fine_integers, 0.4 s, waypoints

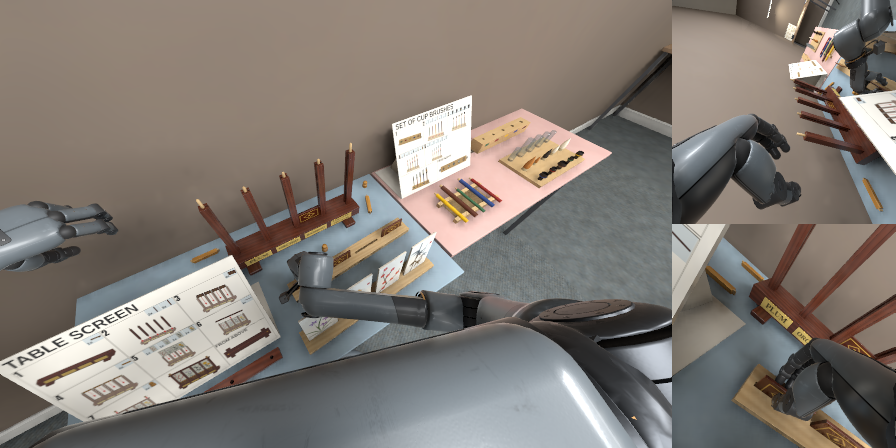R 393 32 56, -12 -5 -99, 92 38 -13, 14, tips 17 32 124, 25 62 125, 6 63 125, -13 41 66. L 398 353 399, 56 10 -82, -49 84 -23, 44, tips 16 -16 123, 26 -77 125, 6 -77 125, -13 -41 67. Base. Head -12 55. Camera 121 -15 721, 56 -12 -82, -21 -98 0
39307,3180,5554,-17080,-25467,1625,1387,1687,3232,12417,2483,6189,12524,560,6349,12477,-1315,4063,6613,39771,35286,39919,-7501,24254,-935,4436,1623,-1624,12350,2628,-7701,12472,560,-7718,12457,-1313,-4050,6672,0,0,0,-2082,9603

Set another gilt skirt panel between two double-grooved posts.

39314,3193,5044,-17081,-25474,1598,0,1686,4177,12326,2365,5197,12439,560,5434,12487,-1334,4060,6623,39784,35278,39911,-7499,24255,-933,4467,1631,-1658,12349,2679,-7680,12472,560,-7737,12483,-1319,-4049,6681,3,0,1,-2087,9602
